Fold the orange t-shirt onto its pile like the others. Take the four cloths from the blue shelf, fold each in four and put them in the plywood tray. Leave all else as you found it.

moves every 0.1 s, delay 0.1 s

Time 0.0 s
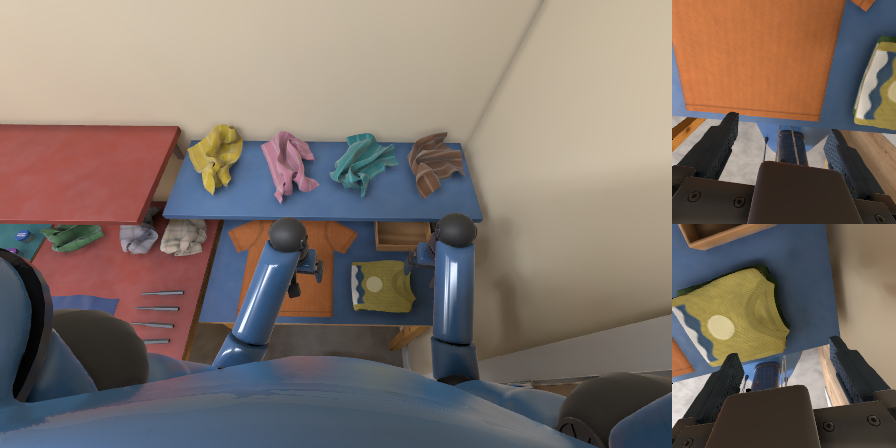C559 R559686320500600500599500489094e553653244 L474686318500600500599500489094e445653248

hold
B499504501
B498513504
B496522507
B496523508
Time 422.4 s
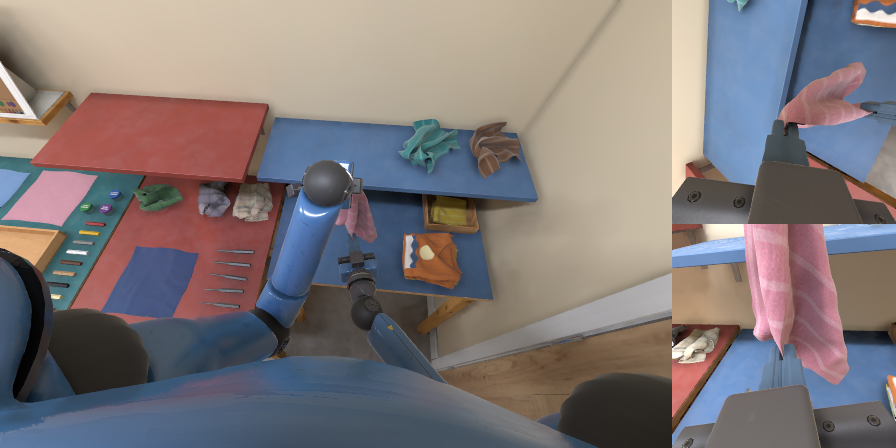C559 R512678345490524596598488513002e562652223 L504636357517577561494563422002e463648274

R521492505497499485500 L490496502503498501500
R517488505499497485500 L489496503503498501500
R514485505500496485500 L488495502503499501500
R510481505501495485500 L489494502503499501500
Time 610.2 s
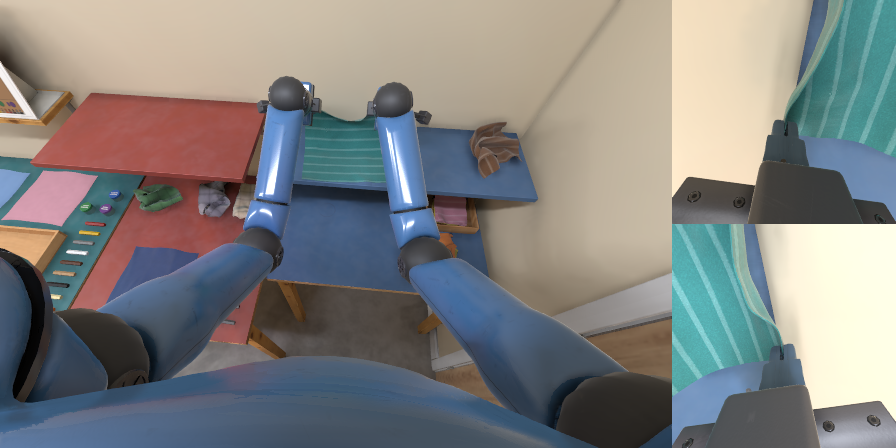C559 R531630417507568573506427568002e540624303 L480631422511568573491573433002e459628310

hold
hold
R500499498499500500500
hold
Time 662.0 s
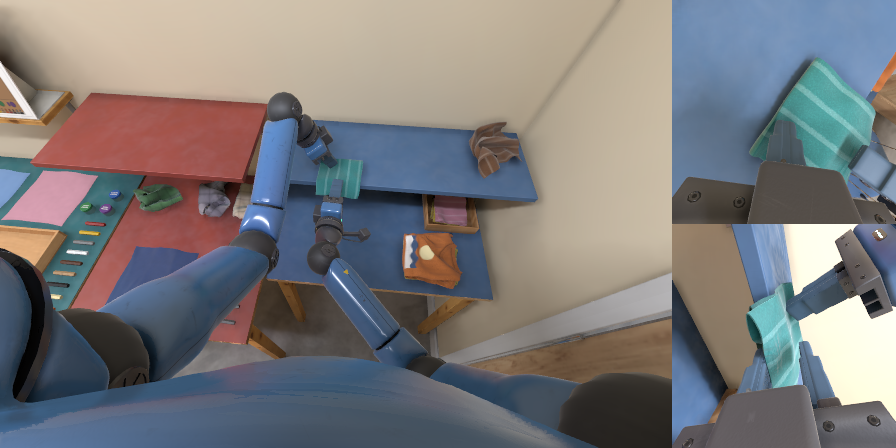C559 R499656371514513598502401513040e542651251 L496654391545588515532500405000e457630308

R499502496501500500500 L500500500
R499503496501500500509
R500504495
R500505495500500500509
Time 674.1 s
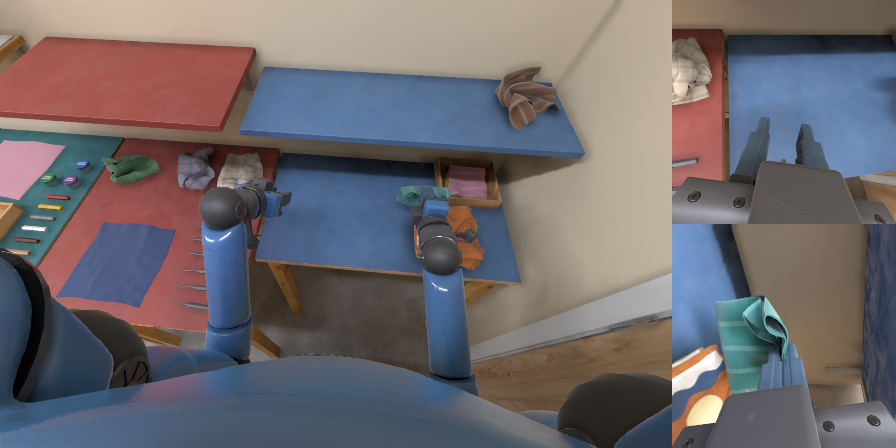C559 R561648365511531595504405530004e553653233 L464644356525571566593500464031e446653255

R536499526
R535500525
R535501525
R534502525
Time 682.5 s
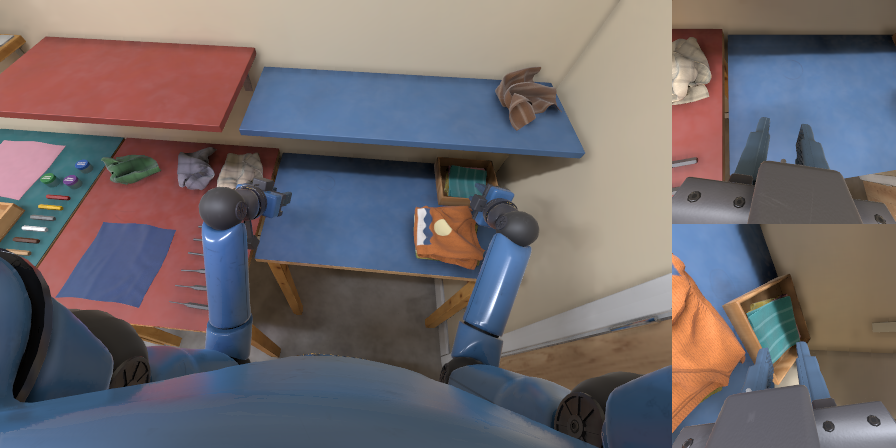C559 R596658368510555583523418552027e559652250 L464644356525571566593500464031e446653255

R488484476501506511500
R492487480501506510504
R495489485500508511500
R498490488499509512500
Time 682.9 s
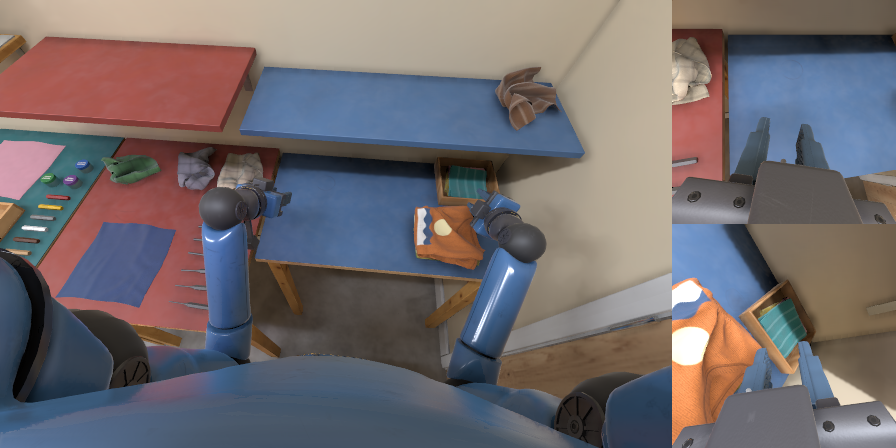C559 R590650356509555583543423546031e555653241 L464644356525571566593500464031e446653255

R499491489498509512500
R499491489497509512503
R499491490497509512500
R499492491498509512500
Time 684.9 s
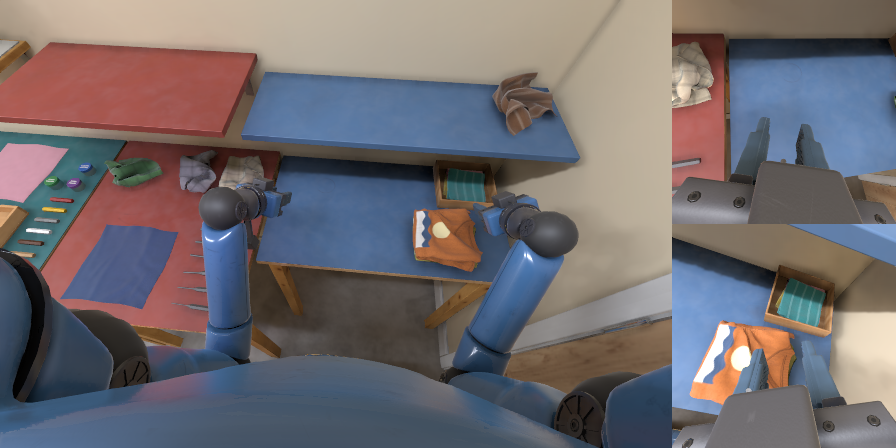C559 R589641346508568573591465522038e558652248 L464644356525571566593500464031e446653255

R500473500e502479504 L500474499e500479504
R500476500e501479502 L500476500e500480502
R500480500e500480500 L500479501e500480500
R500480500e500480499 L500480500e500480499
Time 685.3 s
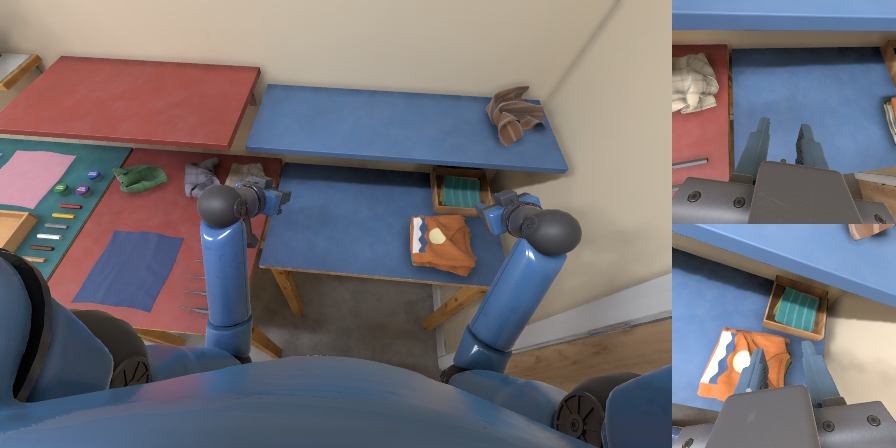C559 R589640346508568573591465522038e558653249 L464642356525571566593500464031e446654256

R500479500e500480500 L500480500e500480499
R500479500e500480500 L500479500e500480500
R500480500e500480500 L500479500e500480500
R500480500e500480499 L500480500e500480499
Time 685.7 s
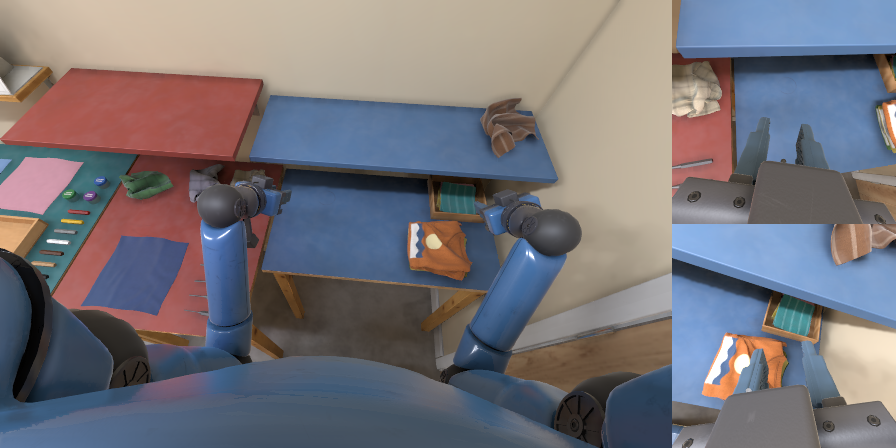C559 R589640346508568573591465522038e558652249 L464642356525571566593500464031e446653257

R500480500e499480499 L500481500e500480498
R500480500e500480499 L500480500e500480498
R500479500e500480500 L499479499e500480499
R500480499e500480499 L499480499e500480499
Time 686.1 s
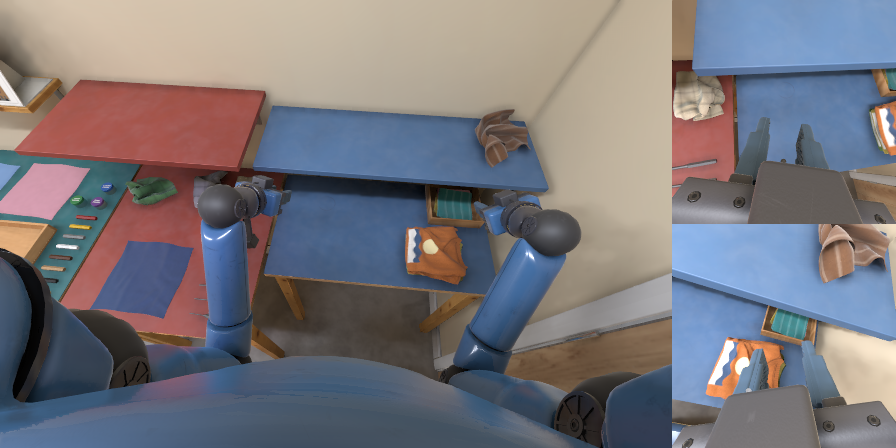C559 R589640346508568573591465522038e558653249 L464642356525571566593500464031e446654256

R500481499e499480499 L500481500e500480499
R500483500e499480497 L501483500e500480497
R500488500e498483496 L500488500e500483495
hold
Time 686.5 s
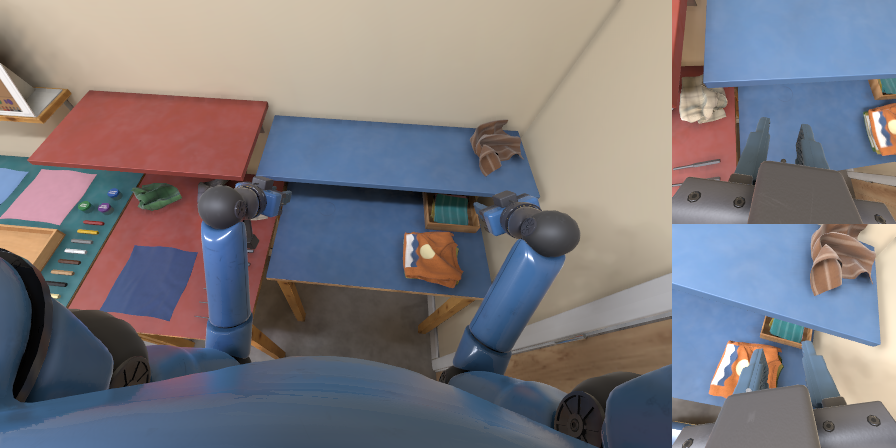C559 R589642346508568573591465522038e558652248 L464644356525571566593500464031e446653255

hold
hold
hold
hold
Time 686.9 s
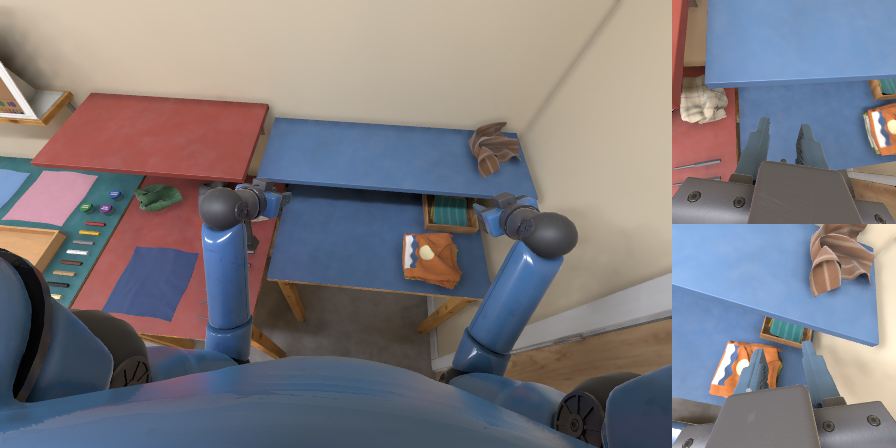C559 R589642346508568573591465522038e558652247 L464644356525571566593500464031e446653255

R504496505500502501500 L510497501501501500500
R510494509501504501500 L521495502502503500500
R515492514501506502500 L532495504502505500500
R519490518501508503497 L540495505503506500500
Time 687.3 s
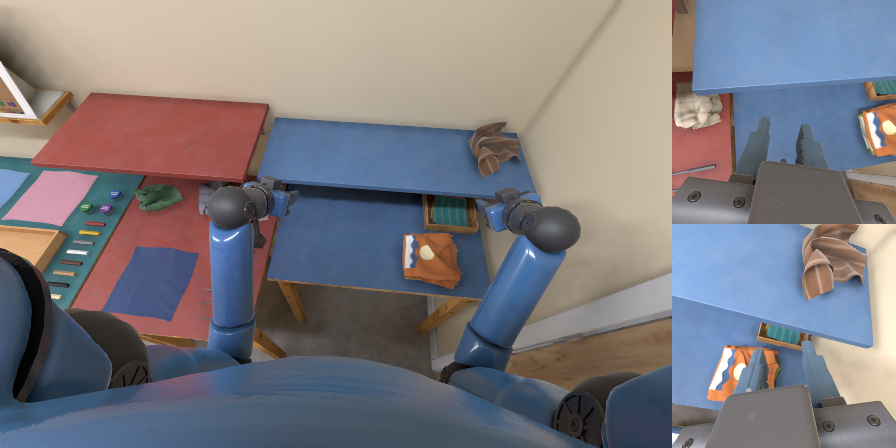C559 R592640349510568573592466518038e559652250 L470643356527570566592501461031e447653256

R520490520501509503500 L544495506503506500500
R520491519501509502500 L545496506503506500497
R518491517501509503500 L544496505503507500500
R517492516501509503500 L543496504503507499500
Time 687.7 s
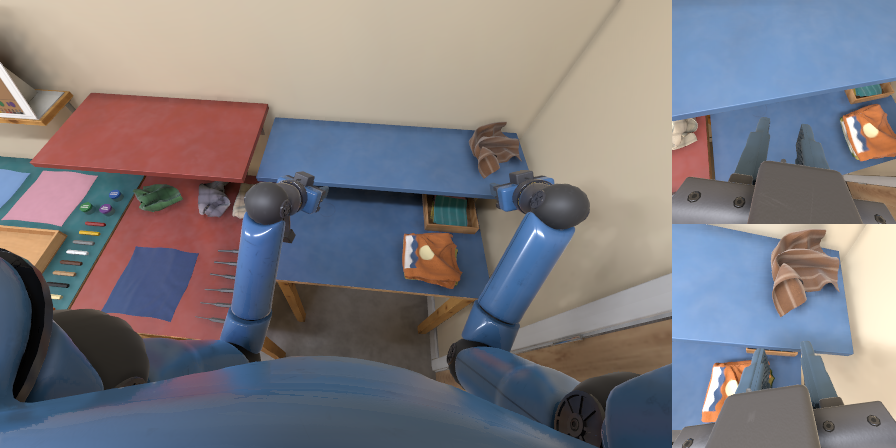C559 R601636358518567572596471504035e565649262 L492641359534567566587503452031e450652261

R517493515500508503500 L544496503503506499500
R517495514500508503496 L544496503504507499500
R517498513500509504500 L544495504504507499500
R516500513499509504500 L544495505503507499500
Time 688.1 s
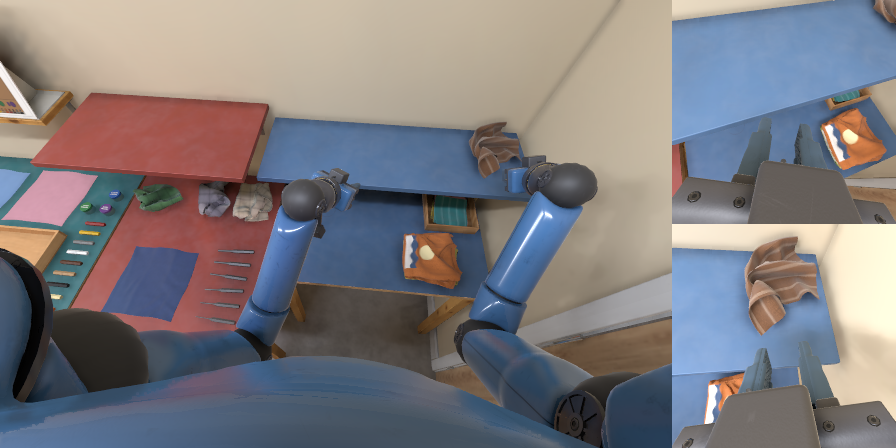C559 R608634364523568569597475493031e568646268 L509640361541563566583505444028e454651265

R515501513499509504500 L544495505503507499500
R515502513499510503500 L543496505503507499500
R515502514500510503500 L543498505503507500500
R514501516501510503500 L543499505503508500500
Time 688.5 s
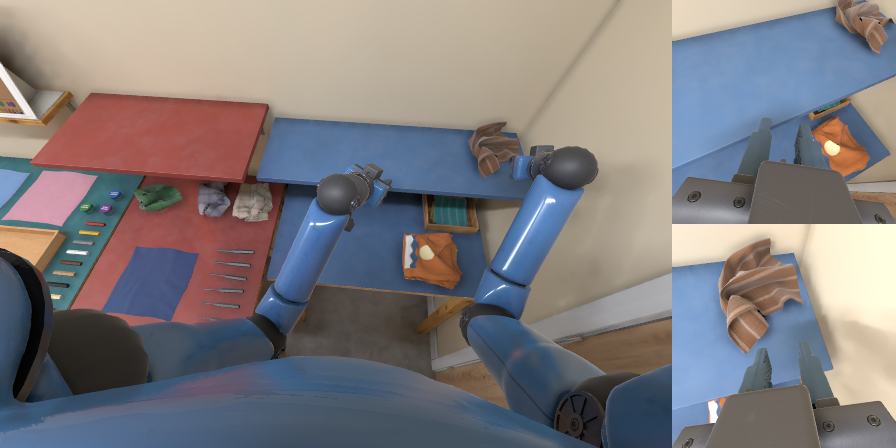C559 R616635371529571564596482477031e572642276 L532638363549559564576508435028e463648273

R513501516502509502500 L543500506502507500500
R512502516502509502497 L543501507502506500500
R512502515502508502500 L543502507502506501500
R510503515502507501500 L543503508501506501500
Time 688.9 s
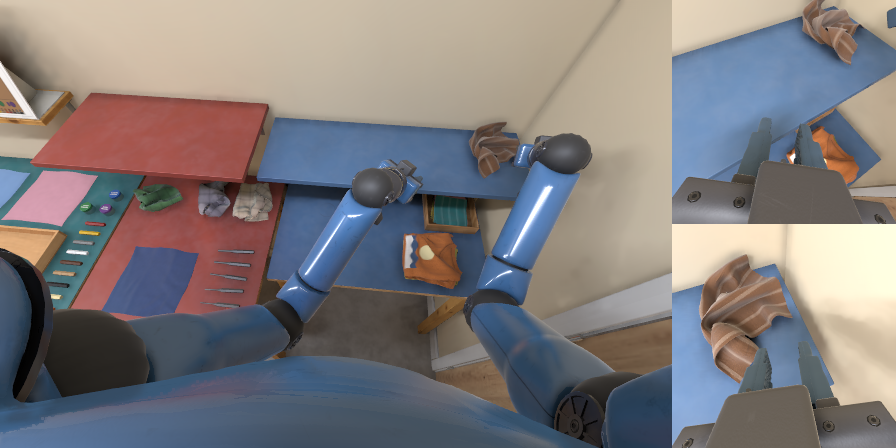C559 R622636378535570562592486463031e573639282 L551639366554558561569510428028e473644279

R508505514502506501500 L542503509501506501500
R507506513501505500500 L541503509501505500497
R506507512501503500500 L542502510501504500500
R505510510 L541502512502504500497
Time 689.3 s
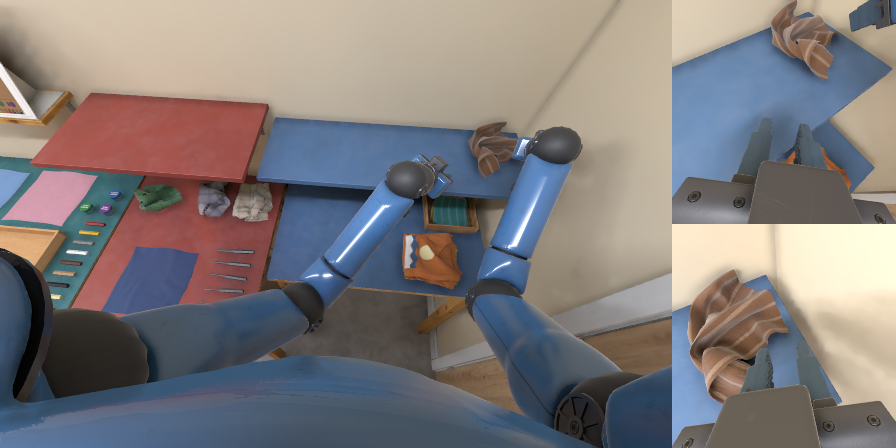C559 R625638384539570560589487457028e574637284 L568640370558558557564512424028e480639284

R505510508 L540504513502503500497
R505509508 L539507514501502500500
R504510507 L539509514500502500500
R504510506 L537511514500502501500
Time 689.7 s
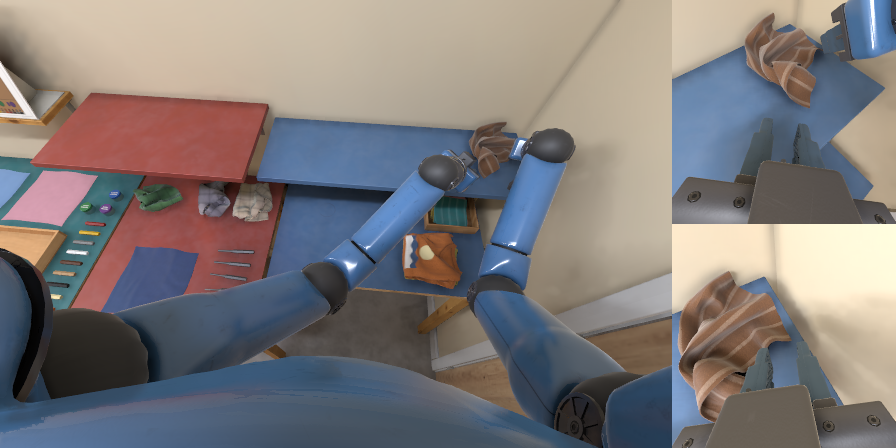C559 R627643388539569560589487456028e574636286 L589643377560557556560513421025e494626292

R503509504 L529509512
R502506502 L520507508500501500500
R501503501 L509504504
R500500500
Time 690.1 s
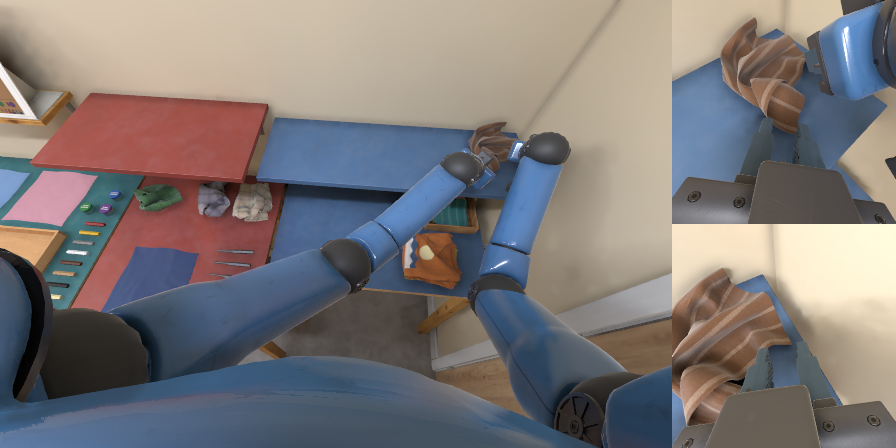C559 R628647390539569560589487456028e574635286 L598647380561557555558514420025e501617296

L499499500
hold
hold
L500499501
R500499500
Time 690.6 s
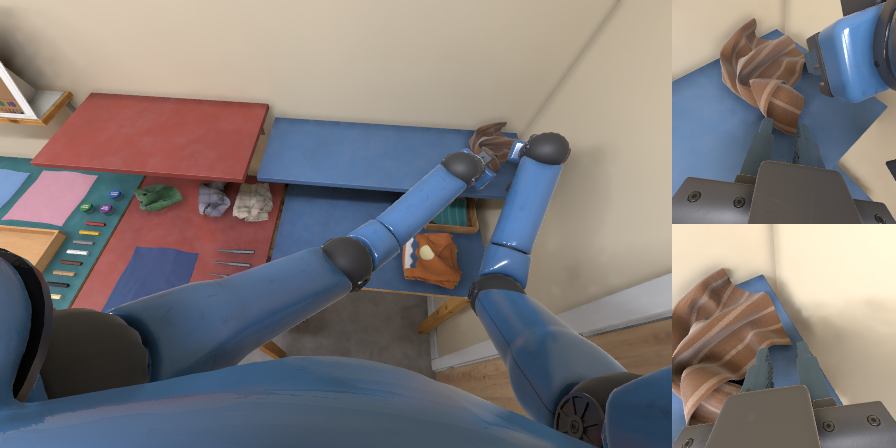C559 R629646390539569560589487456028e575635286 L598647380561557555559514420025e502616297

Re501505503 Le500507500
Re502510504 L499499499e500513500
Re502512505 Le501515500
Re503511506 Le501514501
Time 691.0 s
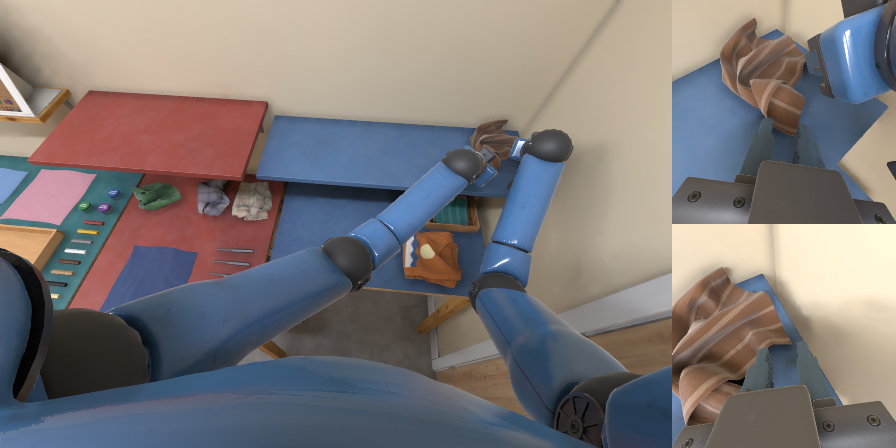C559 R628644390539569560589487456028e575635287 L598644381561557555559514420025e502616297

Re503512506 Le501514501
Re502511506 Le501513501
R500500500e502509505 L500500500e501511501
Re501506503 L500500500e501507501
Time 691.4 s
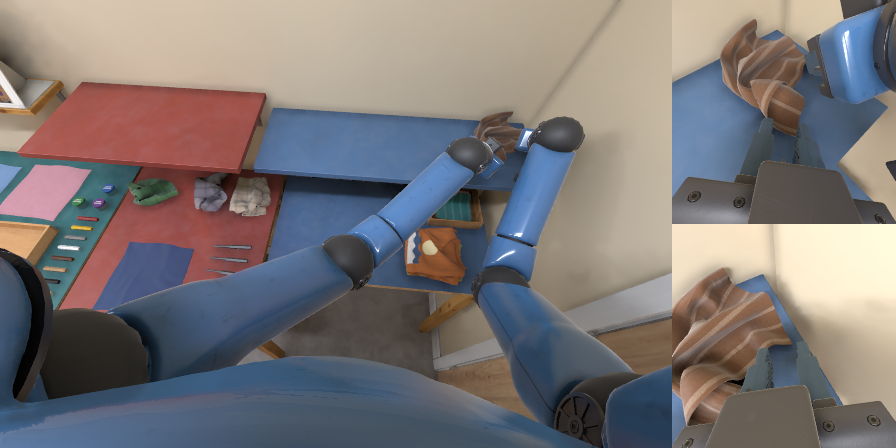C559 R628636390539569560589487456028e576633289 L598637381561557555559514420025e502615297

hold
hold
R500500499
hold
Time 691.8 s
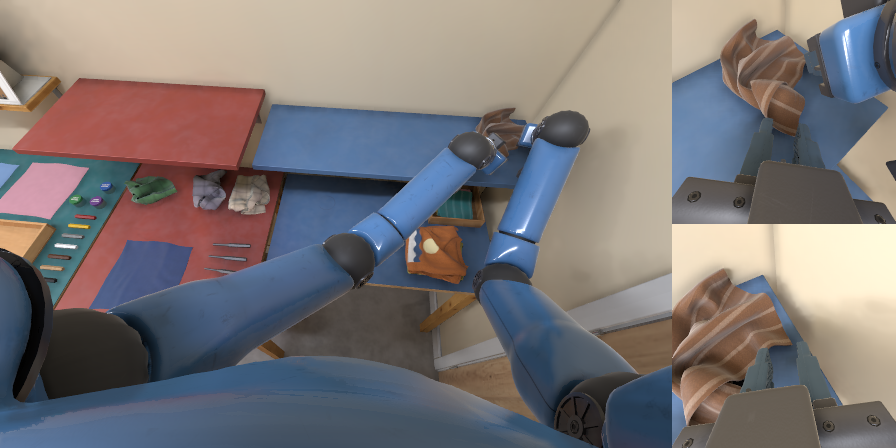C559 R628634390539569560589487456028e577632290 L598634381561557555559514420025e502614297

hold
R500500500497494494500 L499500501
R500500500495489488500 L497500503500500500503
R500500500495487486500 L496500503
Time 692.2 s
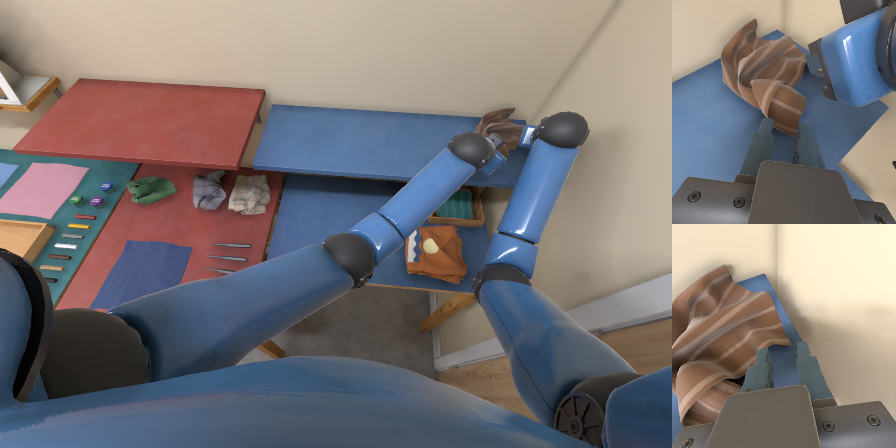C559 R629634390540569561591480462028e576632290 L598634381561557555559514420025e502614297

R499500499494486486500 L497500503500500501500
R500499499494486486500 L498500503
R500500500495487487500 L499499503
R500501500495487487500 L499499503499500500500
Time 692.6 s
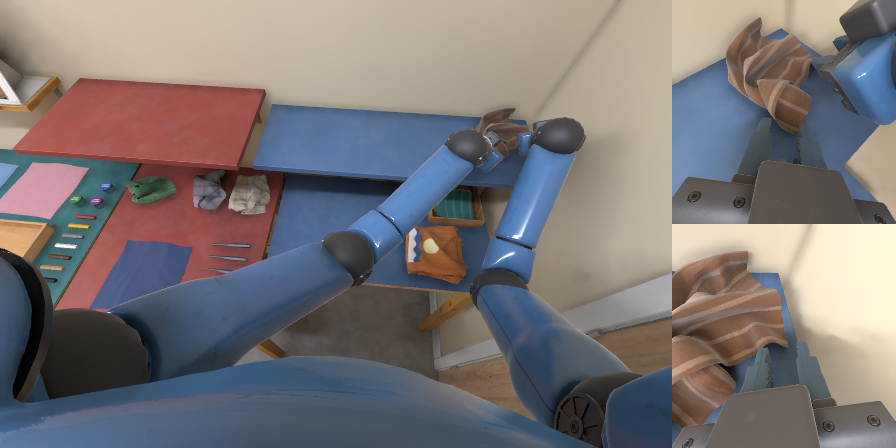C559 R629634390541565563590458484028e576634288 L597635383560558555558514420028e502614298

R500500500494487486500 L499500504499500501500
R500500500494488486500 L499500504
R499501501494489486500 L500501503
R499502501494490485500 L500501503
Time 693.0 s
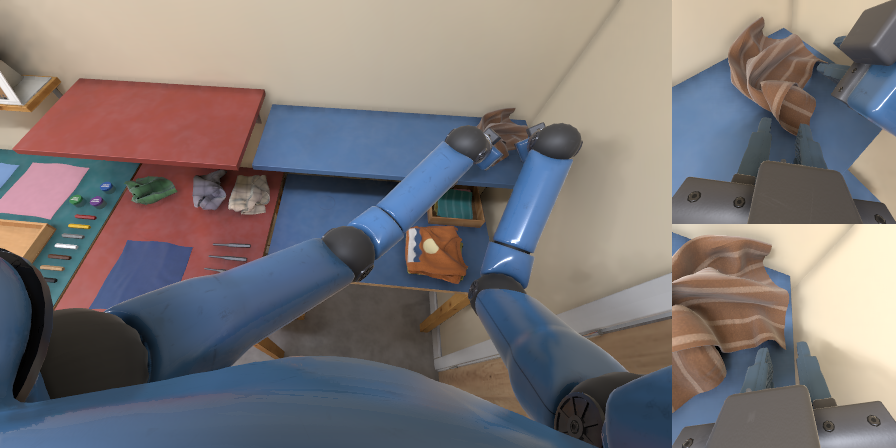C559 R629635390543562566578438508028e575635286 L597635384560559554558514420028e503612300

R499502501493491485500 L500500503
R499502502493491485500 L501500503
R499503503494491486500 L502501503499500501503
R499504503494491486500 L502502503
